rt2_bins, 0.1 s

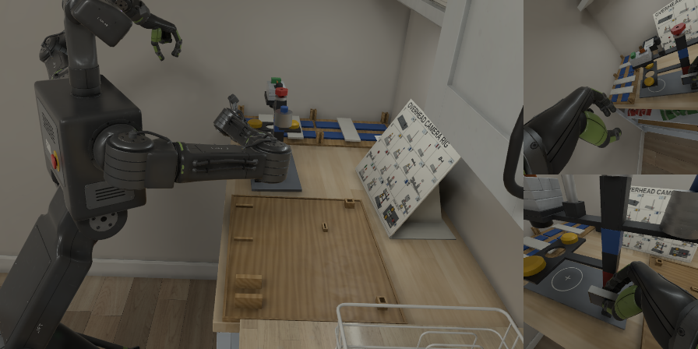R 555 96 987, 27 48 -84, 89 -45 3, 10, tips 14 29 124, 22 55 125, 4 54 125, -10 43 56, -22 42 51. L 372 379 1248, 16 3 -99, -98 -8 -17, 31, tips 15 -24 124, 23 -70 125, 6 -69 125, -10 -40 66, -21 -39 59. Base. Camera -238 -1120 1667, 49 74 -46, 85 -53 5

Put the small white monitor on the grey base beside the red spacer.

0 129 128 126 128 128 128 255 128 128 128 128 128 128 128 128 128 128 128 128 128 128 128 128 128 128 128 128 128 173 128 128 128 128 128 128 128 128 128 128 128 128 128 128 128 128 128 128
